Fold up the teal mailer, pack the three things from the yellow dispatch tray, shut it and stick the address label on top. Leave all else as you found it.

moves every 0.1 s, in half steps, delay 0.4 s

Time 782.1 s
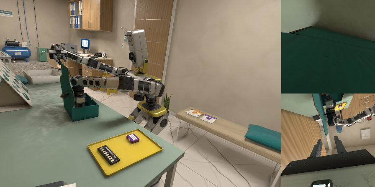C518 R372542511556526422581500558041e402554584 L415614467500600500441500581068e486553452

L560442444
L582472422e582482444
L592492412500498500500e595492439
L593500406500490498500
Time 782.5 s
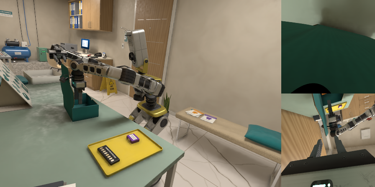C518 R372542512556526422581500558041e402554584 L418590465500600500442500581068e489544454

L587502405500476498500
L578502403500452498500
L568502401500428500500
L563502402500418500500e554504484
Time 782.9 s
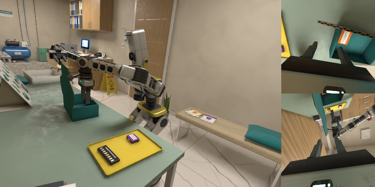C518 R372542511556526422581500558041e402554584 L437586447499600500439500579068e508542442

L563502402500418498500e547504489
L562502400500418500500e538506491
L562504400500418500500
L561502402500418500500
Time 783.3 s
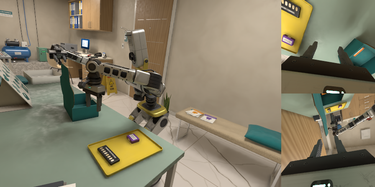C518 R372542511556526422581500558041e402554584 L452587425500600500409499542068e523545436

L561504402498418498500
L558512407498418498500
L552522418500424500500
L536548442500452500500
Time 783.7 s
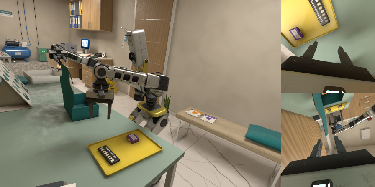C518 R372542511556526422581500558041e402554584 L466587404499600501402499481068e530547434

L518568469498480500500
L507552487
L503524494
hold
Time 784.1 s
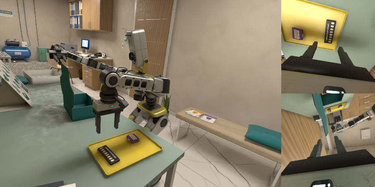C518 R372542511556526422581500558041e402554584 L477593387500600501424500435068e531550433

L500502500
hold
hold
L500526500500500500497
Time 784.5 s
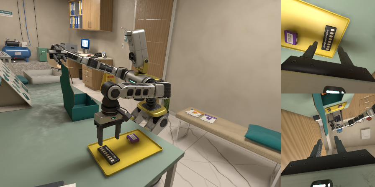C518 R372542511556526422581500558041e402554584 L478600385500600500426500433068e532553432

L502552500e509512496
L502566500
L500560502
L500550500
L500534500
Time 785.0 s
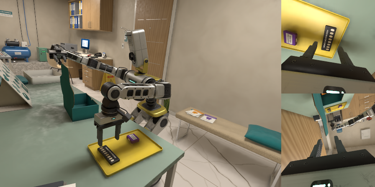C518 R372542511556526422581500558041e402554584 L478604385500600500425500433065e534555431

L500516500
hold
L500500500
hold
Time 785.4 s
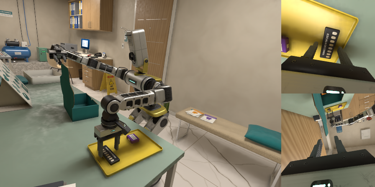C518 R372542511556526422581500558041e402554584 L478616385500600500425500433065e535559430

L500500500500500500468
hold
hold
L498500500
hold
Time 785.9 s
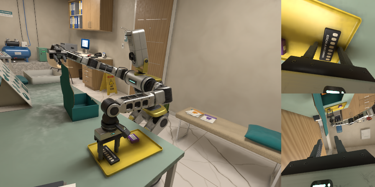C518 R372542511556526422581500558041e402554584 L478617385500600500425500433064e535559430

hold
hold
L500454500
L500408502500502500500
